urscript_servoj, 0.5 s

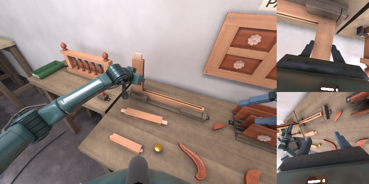R joints -18 59 43 126 -86 90 50, 357 -364 197, 43 44 -79, -36 -72 -60, 78. L joints 57 19 -60 89 -151 59 -145, 630 5 133, 72 -35 -60, 44 90 0, 58. Torso joints 349. Base. Head 0 42. Camera 113 0 504, 74 0 -67, 0 -100 0
servoj([-0.3114, 1.0230, 0.7507, 2.1948, -1.5022, 1.5691, 0.8791]) # right
rq_move(75) # right
servoj([0.9969, 0.3339, -1.0420, 1.5477, -2.6325, 1.0340, -2.5305]) # left
rq_move(121) # left
set_torso([0.349])
set_base([0.000, 0.000, 0.0000])
set_head([0.0001, 0.7334])

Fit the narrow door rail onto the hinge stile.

rq_move(79) # left
set_base([0.000, 0.000, 0.0003])
set_head([0.0006, 0.7306])
